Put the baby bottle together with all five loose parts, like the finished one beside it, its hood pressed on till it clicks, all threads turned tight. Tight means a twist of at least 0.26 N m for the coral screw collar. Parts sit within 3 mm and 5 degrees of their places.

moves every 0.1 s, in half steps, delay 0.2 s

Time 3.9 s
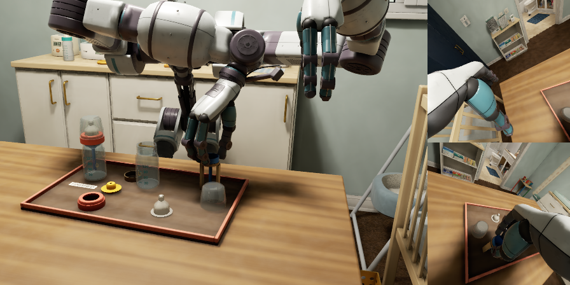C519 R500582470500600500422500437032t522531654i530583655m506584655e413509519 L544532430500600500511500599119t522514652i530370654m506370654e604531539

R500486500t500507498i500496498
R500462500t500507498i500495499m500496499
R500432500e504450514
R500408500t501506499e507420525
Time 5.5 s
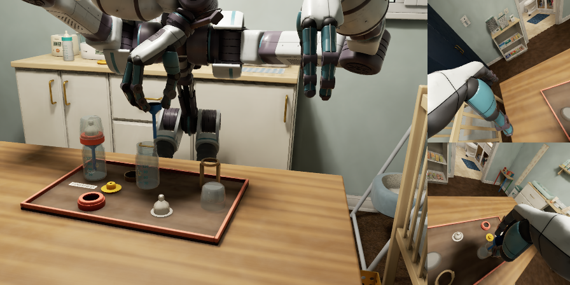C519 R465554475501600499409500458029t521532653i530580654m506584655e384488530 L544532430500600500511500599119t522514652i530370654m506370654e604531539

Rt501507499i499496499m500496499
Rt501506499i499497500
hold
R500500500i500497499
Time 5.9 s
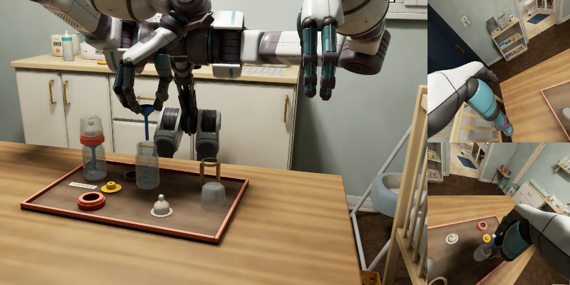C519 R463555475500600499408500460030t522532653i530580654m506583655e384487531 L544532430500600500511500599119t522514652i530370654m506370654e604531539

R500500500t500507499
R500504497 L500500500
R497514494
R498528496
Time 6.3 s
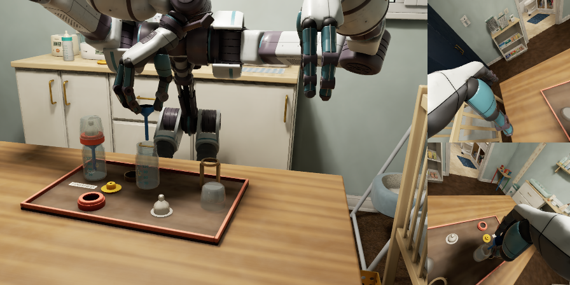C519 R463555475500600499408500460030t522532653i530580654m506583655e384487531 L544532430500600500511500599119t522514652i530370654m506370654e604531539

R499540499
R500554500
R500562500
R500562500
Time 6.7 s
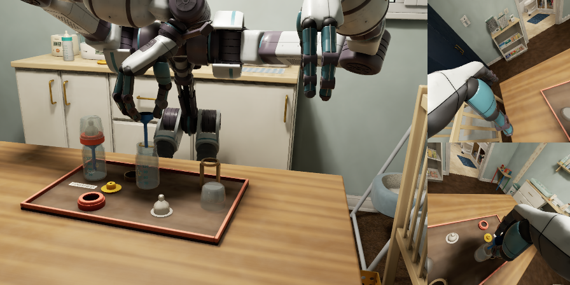C519 R462561475500600499408500460030t522532653i530580654m506583655e384491529 L544532429500600500511500599119t522514652i530370654m506370654e604531539

R500550500
R500534500
R501518501
hold
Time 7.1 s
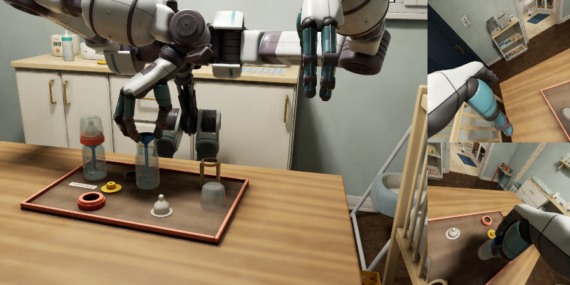C519 R462573474500600499408500460030t522532653i530580654m506583655e384497527 L544532429500600500511499599119t522514652i530370654m506370654e604531539

hold
hold
Rt500505499i500498500m500497499
R499496499t500501500i500499500m500499500
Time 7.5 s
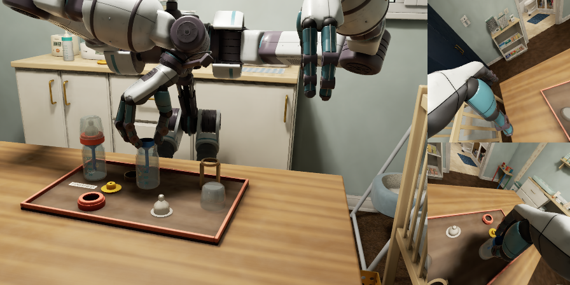C519 R462575475500600499408500460030t522532653i530580654m506583655e384497526 L544532430500600500511500599119t522514652i530370654m506370654e604531539

R500492500t500499500i500501500m500501500
R500488500
R500484500t500499500i500501500m500501500e503484506
R500482500i500501500m500501500
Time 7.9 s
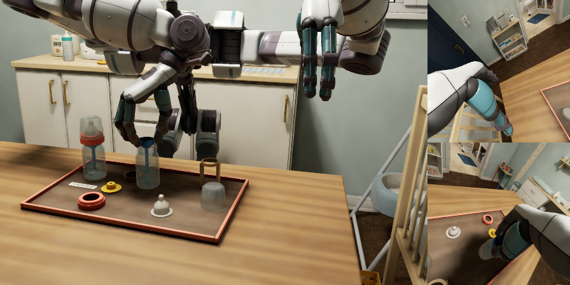C519 R462573474500600499408500460033t522530653i530582655m506585655e384497527 L544532429500600500511500599119t522514652i530370654m506370654e604531539

R500486500t500497500i500503500m500504500
Rt500494500i500508500m500507500
Rt500491500i500511500m500509500
Ri500509500
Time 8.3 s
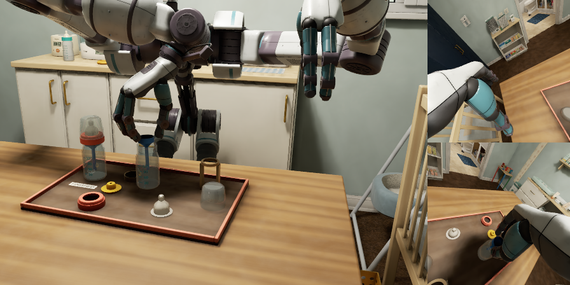C519 R462571475500600499408500460040t522527654i530585655m506589655e384494528 L544532430500600500511500599119t522514652i530370654m506370654e604531539

Rt500497500i500505500
Ri500502500
Ri500501500
Rt500496500i499506501m500495497
Rt500486502i497517502m501478485
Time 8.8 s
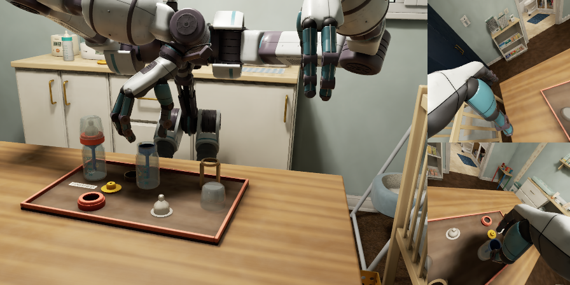C519 R462571474500600499408500460053t522521653i530595655m506595655e384494528 L544532430500600500511500599119t522514652i530370654m506370654e604531539

Rt500476501i494523501m502463462
Rt500473499i493526497m502469451
Rt500480497i495517496m502484462
Rm501498481
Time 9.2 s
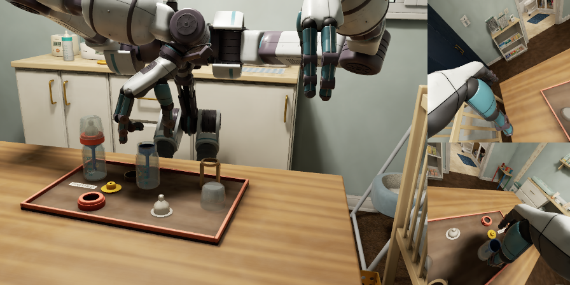C519 R462571474500600499408500460072t521497655i524621656m507558616e384494528 L544532429500600500511500599119t522514652i530370654m506370654e604531539

Rm500499490
hold
R500500497t500505501i500498500
R496500478500506500500t500509501i500495501
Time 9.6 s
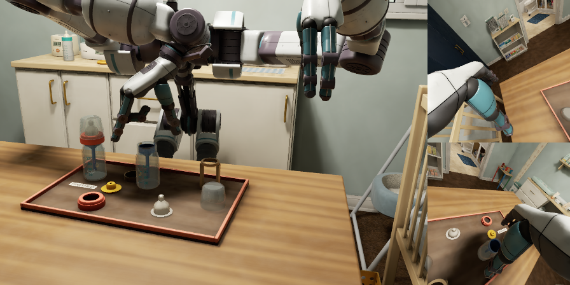C519 R462571474500600499408500460085t521487652i522629653m508555594e384494528 L544532429500600500511500599119t522514652i530370654m506370654e604531539

R489506455500516500500t500511501i500493501
R471526436500532500500t500511500i500494500
R453548433500544500500t500510500i500495499e522526485
R434568462500550500500t499510500i499497498e507516493
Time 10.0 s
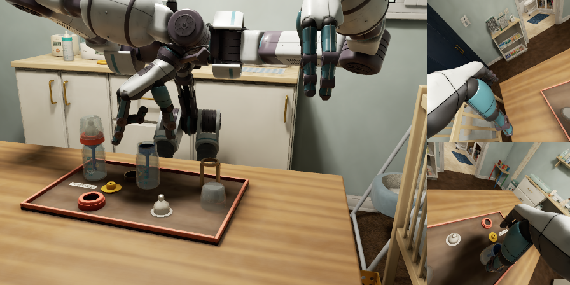C519 R460572466500600499404500472065t522499653i522616657m508554593e387498526 L544532430500600500511500599119t522514652i530370654m506370654e604531539

R429574501499546501500t500510500i499498498e483518498
R436572529499536501500t500510495i499496499e466522502
R451564537500524500500t502511488i500493500e475500507
R469552529500514500500t502509484i500490495e488496505
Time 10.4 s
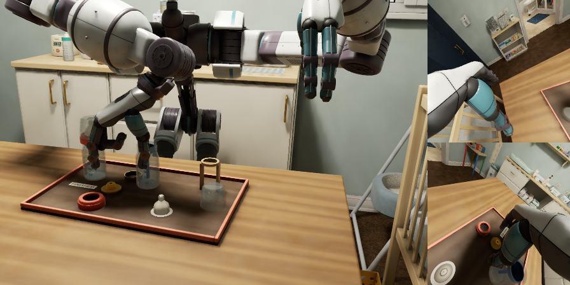C519 R446588464500600499400500504050t522513652i521611655m508554593e385502524 L544532429500600500511500599119t522514652i530370654m506370654e604531539

R487536515500506500500t502506487i501490490e494504500
R497520506t501506491i502491485e500508497
R500506500t500508496i503492486
R500500500i502491491
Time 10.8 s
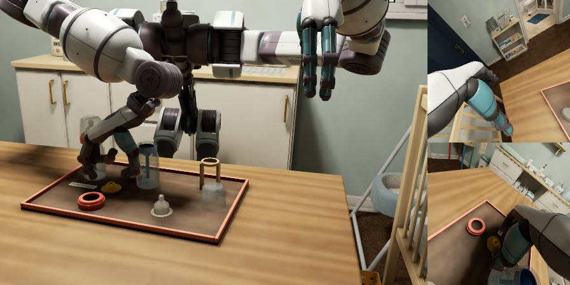C519 R442596468500600499401500510031t524523635i523597644m508554593e383502525 L544532429500600500511500599119t522514652i530370654m506370654e604531539

Rt500506499i502491496
Rt500505500i501491499
Ri501495500
Rt500496500i500497500
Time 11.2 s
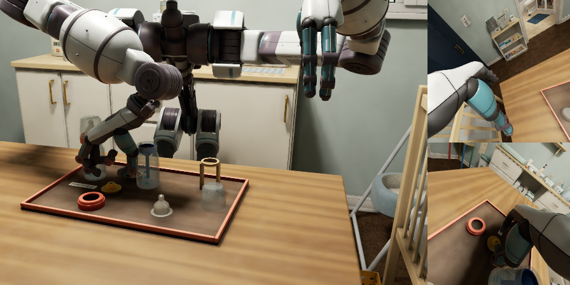C519 R442596468500600499401500510017t524532633i525585635m508554593e383502525 L544532430500600500511500599119t522514652i530370654m506370654e604531539

Rt501498499i501495499m500500497
Rt501500500i500499500m501500500
Rt500504500m500500501
R500508500t500504500i500498500
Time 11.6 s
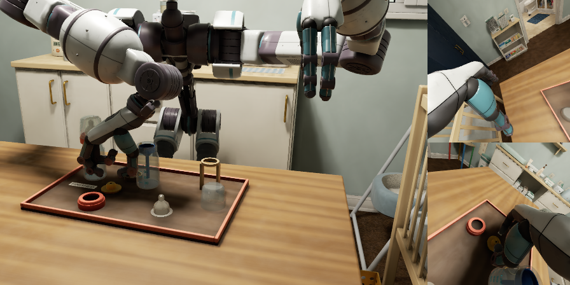C519 R442596468500600499401500510016t524531633i526580635m508554591e383502525 L544532430500600500511500599119t522514652i530370654m506370654e604531539

R499526499t500505500i501495500
R497534500t500504500
R499528499t500503500i501495500
R500514500t499502500i500495500
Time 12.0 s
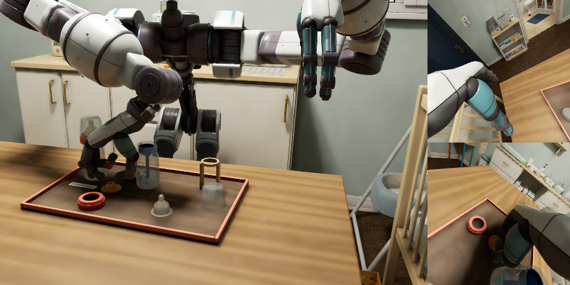C519 R441600468500600500401500510009t525536633i527577635m508554593e383505524 L544532430500600500511500599119t522514652i530370654m506370654e604531539

R500506500t500502500i500495500
Rt500498500i500499500
Rt500501499i500498499m500500499
Rt501503498i501497498m500500496
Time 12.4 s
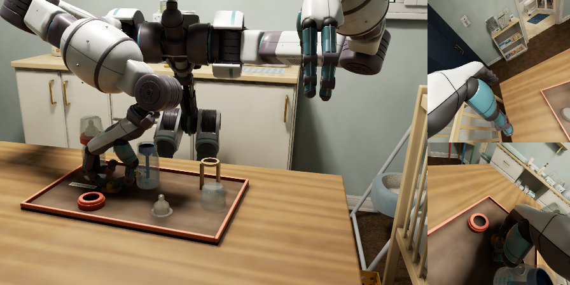C519 R441602468500600499401500510006t524537634i527574636m508554593e383506524 L544532430500600500511500599119t522514652i530370654m506370654e604531539

Rt501505498i501495498
Rm500500496
R500488500t500506498i501494497m501500496
R500468500m501500496
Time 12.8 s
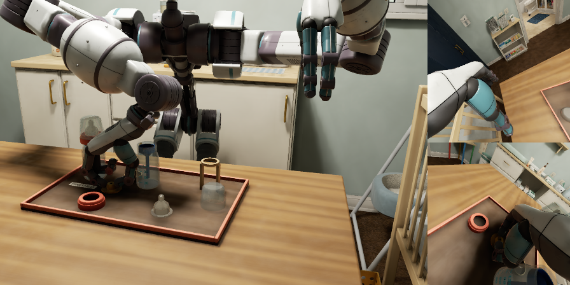C519 R441602468500600499401500510006t525537633i527573635m508554589e383506524 L544532430500600500511500599119t522514652i530370654m506370654e604531539

R500440500t500507498m500500496
R500416500m500500496
R507402504500496500500e500442521
R522400509500486500500m500500496
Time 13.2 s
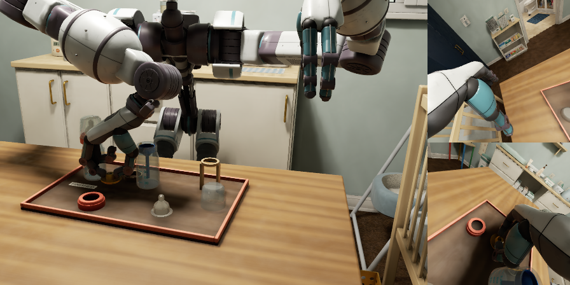C519 R441591468500600499401500510006t524537634i527573635m509554583e382500526 L544532429500600500511499599119t522514652i530370654m506370654e604531539

R542414516501470501500
R561438525501456501500
R571466529500450500500m500502498
R567488528500452500500
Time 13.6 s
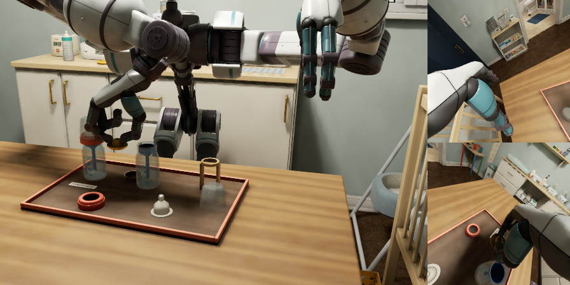C519 R449573471500600500400500490006t524537634i527573635m509554580e384489530 L544532430500600500511500599119t522514652i530370654m506370654e604531539

R551504521500462500500
R533512514500474500500e511494499
R517512508500486500500
hold
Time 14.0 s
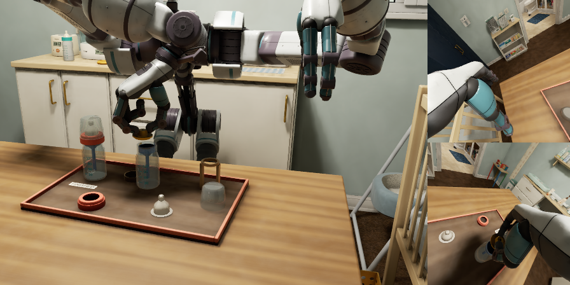C519 R461573476499600499407499462007t524537634i527573635m509556578e387486530 L544532430500600500511499599119t522514652i530370654m506370654e604531539

R501502501
hold
hold
R499512499
R497522497500500497500
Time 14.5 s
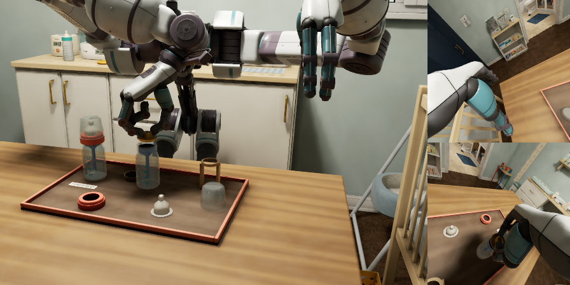C519 R462573476500600499408499460007t524537634i527573635m509556578e387486530 L544532429500600500511499599119t522514652i530370654m506370654e604531539

R497522497
R499514499
hold
R501502501
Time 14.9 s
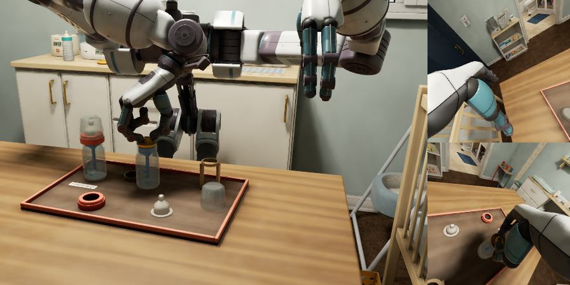C519 R461577476501600499408500460007t524537634i527573635m509556578e387489529 L544532429500600500511499599119t522514652i530370654m506370654e604531539

R500502500
hold
Rt501505498i501495498
R500500500t500502499i500498499
Rt500499500i500501500
R500498500
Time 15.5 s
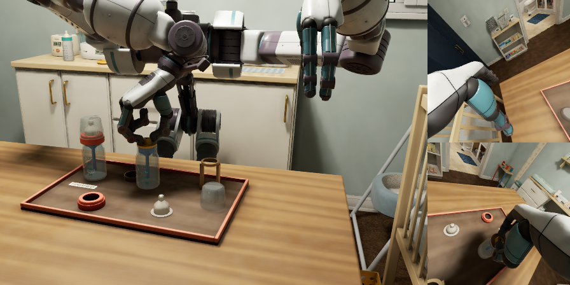C519 R461577476501600499408500460007t524537634i527573635m509556578e386489529 L544532430500600500511500599119t522514652i530370654m506370654e604531539

R500494500t500498500i500502500
R501478496500498500500i500503500m500500502
R505464488500494500500t500498500i499505500m500499507
R515474460500482500500t501500500
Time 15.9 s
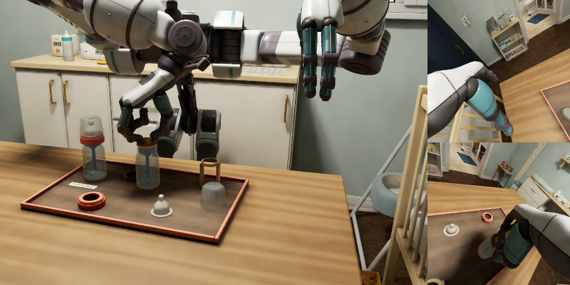C519 R461576476501600499408500460009t524536634i527575635m509556578e386488530 L544532429500600500511499599119t522514652i530370654m506370654e604531539

R525496431500468500500t500501500m500500507
R532520413500462500500m500500507e523518486
R535536410499460501500t500501500m500499506
R534548415499460501500m500499504
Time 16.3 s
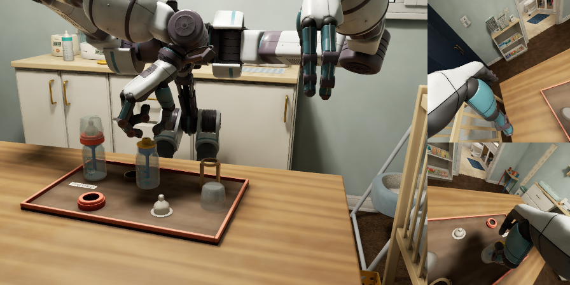C519 R465572466501600500416501446011t524536634i526579635m509555587e389489528 L544532430501600500511500599119t522514652i530370654m506370654e604531539

R528554421497462500500
R524556435497470497500m500500501
R517552451497478497500
R511542470496486499500
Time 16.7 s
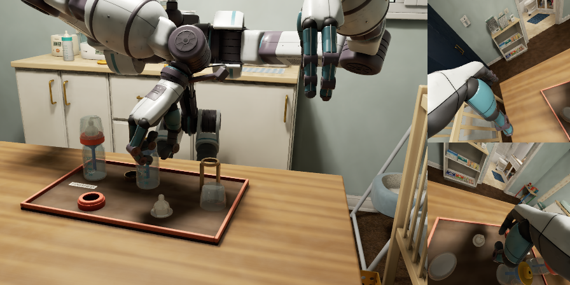C519 R472582448499600500434500425010t524536634i526579635m509554592e394498524 L544532430501600500511500599119t522514652i530370654m506370654e604531539

R506532484497492500500m500500501
R504518496
hold
R500500500499500499500
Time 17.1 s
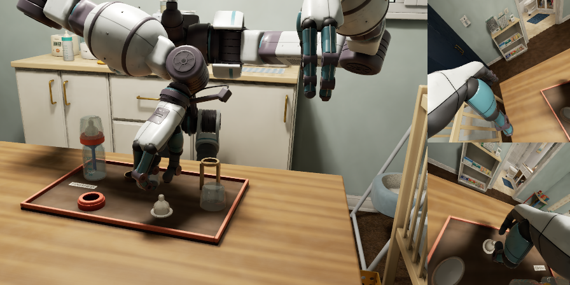C519 R474590442499600500441500419010t524536634i526579635m509554593e396503522 L544532429501600500511500599119t522514652i530370654m506370654e604531539

hold
R500504500t500502500i500498500
R500520500499500499500t500505500i501495500
R500534500500500497500i501495500
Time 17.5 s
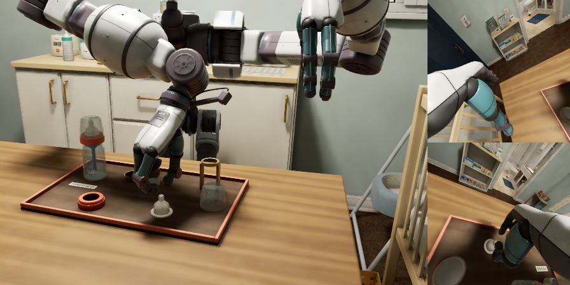C519 R474591442500600499441499419010t524537634i526579635m509554593e395503522 L544532430500600500511500599119t522514652i530370654m506370654e604531539

R499534499500500497500i501495500
R499522499t500503500i500495500
R500510500i500495500
Rt500504500i500495500
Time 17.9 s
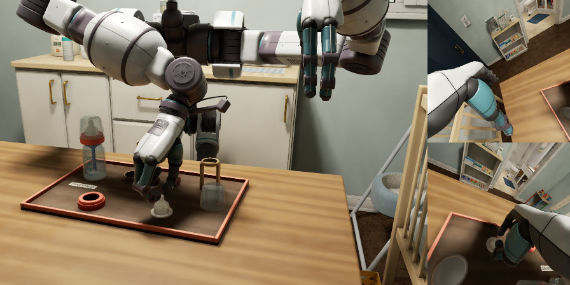C519 R474597442502600499441500419002t524541634i527573636m509554593e395506521 L544532429500600500511499599119t522514652i530370654m506370654e604531539

Rt500499500i500498500
Rt500501498i500498498m500500499
R500502500t501504497i501496497m500500496
Ri501497498
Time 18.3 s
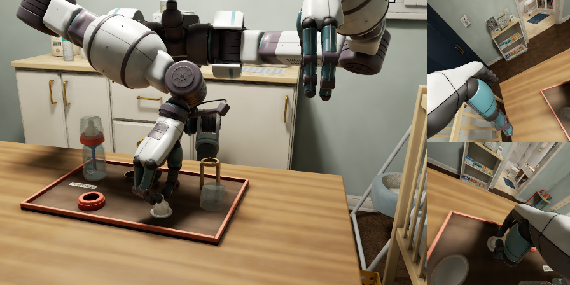C519 R474597442502600499441500419000t524542634i527570636m509554593e395507521 L544532430500600500511500599119t522514652i530370654m506370654e604531539

R499498501t501505498i501495498m500500496
R499480501500498500500t501506498m500500496
R497458506500496500500t500505498m500500496
R494436519500488500500t500503499i500497499m500500496
